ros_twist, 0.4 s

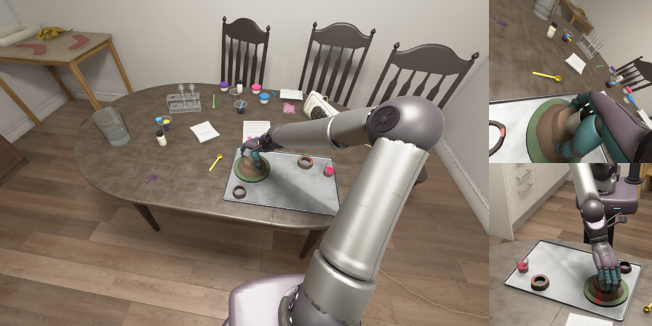R 599 78 55, 0 1 -100, 86 52 1, 71, tips 15 5 125, 21 91 126, 4 91 125, -13 87 122, -28 88 109. Camera 21 147 694, 66 -5 -75, -7 -100 0

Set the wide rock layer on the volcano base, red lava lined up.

twist: {linear: {x: 0.000, y: -0.002, z: -0.002}, angular: {x: 0.00, y: 0.00, z: 0.00}}
gripper: {position: 0.082}
thumb: {thumb_x: 0.002, thumb_y: -0.041, thumb_z: 0.000}
index: {index_x: 0.001, index_y: 0.027, index_z: 0.000}
middle: {middle_x: -0.002, middle_y: 0.024, middle_z: 0.000}
ring: {ring_x: 0.000, ring_y: 0.016, ring_z: 0.000}
little: {little_x: -0.001, little_y: 0.012, little_z: -0.002}
